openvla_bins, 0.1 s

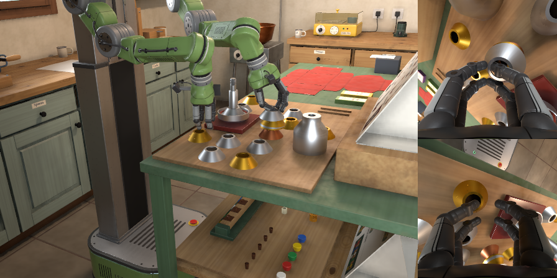R -9 -54 1250, 8 76 65, 14 -65 75, 26, tips 18 -21 147, 18 21 146, -18 21 146, -18 -21 147. L 211 -96 1242, 42 81 41, -89 46 0, 0, tips 18 7 146, 18 -7 146, -18 -7 146, -18 4 146. Base. Camera 481, -3 -93 -38

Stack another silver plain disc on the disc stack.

128 134 130 127 128 129 34 128 128 128 128 128 128 128 128 128 128 128 128 129 128 127 128 128 128 0 128 133 130 128 123 130 128 122 131 128 134 131 128 128 128
